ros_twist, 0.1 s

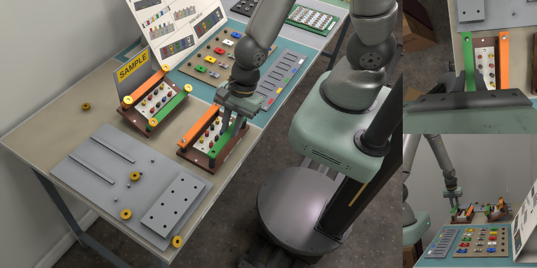R 261 311 84, 1 26 -97, 100 -1 1, 21. Base. Camera 18 841 755, 34 -54 -77, -84 -55 2

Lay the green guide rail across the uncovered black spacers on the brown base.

twist: {linear: {x: 0.008, y: 0.006, z: -0.010}, angular: {x: 0.00, y: 0.00, z: 0.00}}
gripper: {position: 0.011}
cmd_vel: {linear: {x: 0.000, y: 0.000}, angular: {z: 0.00}}
